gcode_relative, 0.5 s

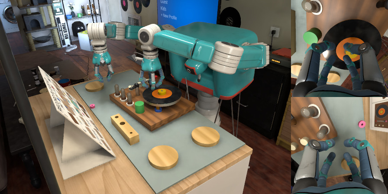R 572 -162 137, 0 0 -100, 32 -95 0, 30, tips 0 -21 123, 21 0 123, 0 22 123, -22 0 123. L 468 47 136, 0 -1 -100, -54 -84 1, 28, tips 0 20 123, 21 0 123, 0 -21 123, -20 0 123. Base. Camera 1037 735 584, -53 -69 -49, -77 64 -6

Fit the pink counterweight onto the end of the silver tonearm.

T1 G91 G1 X-0.6 Y-1.9 Z0.6 A0.0 B0.0 C0.0 S30.0
T2 G91 G1 X-0.2 Y-1.3 Z0.1 A0.1 B-0.4 C0.0 S27.7
M100 (base) -2.7 -1.4 1.3
